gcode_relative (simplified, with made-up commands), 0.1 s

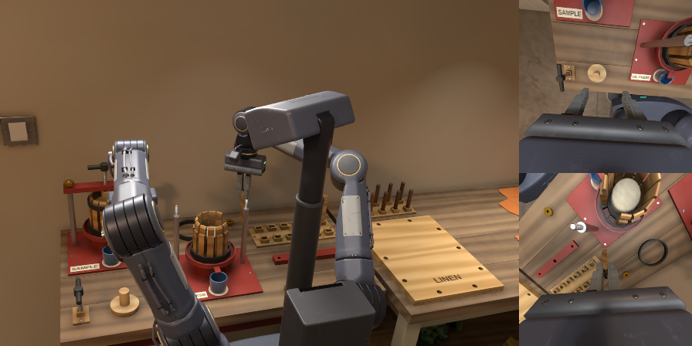R 509 -47 197, -8 2 -100, 55 83 -3, 7. L 331 285 212, 0 0 -100, -1 -100 0, 62. Base. Camera -809 387 988, 83 -30 -46, -30 -95 7

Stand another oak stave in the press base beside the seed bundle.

T1 G91 G1 X-20.2 Y16.9 Z4.0 A0.6 B0.1 C4.8 S0.0
T2 G91 G1 X-0.3 Y0.0 Z0.1
